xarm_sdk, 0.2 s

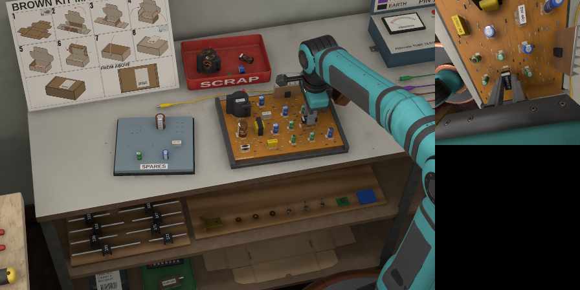R 528 109 854, 0 0 -100, 100 2 0, 17. Camera -687 559 2287, 62 -10 -77, -16 -99 1
arm.set_servo_cartesian([527.7, 109.3, 854.1, 179.9, -0.2, 91.3])
arm.set_gripper_position(129)

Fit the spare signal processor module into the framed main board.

arm.set_servo_cartesian([528.3, 109.5, 841.7, 179.8, -0.2, 91.3])
arm.set_gripper_position(0)
